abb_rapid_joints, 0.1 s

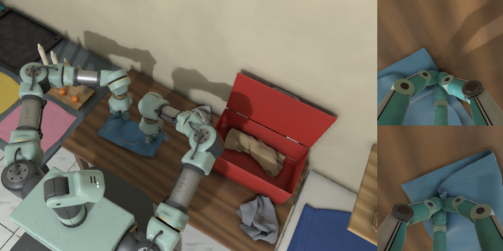R joints 105 1 -114 86 130 -81 -33, 482 54 18, 0 0 -100, -70 71 0, 1, tips 0 -5 146, 6 7 146, -9 5 146. L joints 94 42 -98 101 -120 102 32, 507 217 18, 0 0 -100, 100 8 0, 0, tips 0 3 148, 6 -5 148, -8 -3 144. Torso joints 244. Base. Camera -84 -304 1232, 49 18 -85, 49 -87 10
T_ROB_R: MoveAbsJ [104.8,1.2,-113.8,86.2,130.4,-81.1,-32.7], vmax, fine, tool0;
T_ROB_R: g_MoveTo 0.8;
T_ROB_R: Set_thumb [0.0,-5.2,146.2];
T_ROB_R: Set_index [6.3,7.5,145.5];
T_ROB_R: Set_middle [-9.2,4.6,146.4];
T_ROB_L: MoveAbsJ [93.5,41.6,-97.6,100.6,-120.1,101.5,31.9], vmax, fine, tool0;
T_ROB_L: g_MoveTo 0.0;
T_ROB_L: Set_thumb [0.0,2.7,147.5];
T_ROB_L: Set_index [6.3,-5.0,148.0];
T_ROB_L: Set_middle [-7.5,-2.7,144.1];
Set_torso [243.8];
Set_base [0.0,0.0,0.0];

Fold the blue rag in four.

T_ROB_R: MoveAbsJ [104.4,1.5,-113.9,85.6,130.3,-81.3,-33.3], vmax, fine, tool0;
T_ROB_R: g_MoveTo 20.3;
T_ROB_R: Set_thumb [0.0,-21.4,145.6];
T_ROB_R: Set_index [19.8,11.9,145.4];
T_ROB_R: Set_middle [-19.7,11.0,145.3];
T_ROB_L: MoveAbsJ [93.6,42.0,-97.7,100.3,-120.0,101.5,31.3], vmax, fine, tool0;
T_ROB_L: g_MoveTo 20.1;
T_ROB_L: Set_thumb [0.0,21.5,147.0];
T_ROB_L: Set_index [19.4,-10.8,145.8];
T_ROB_L: Set_middle [-20.1,-11.6,146.0];
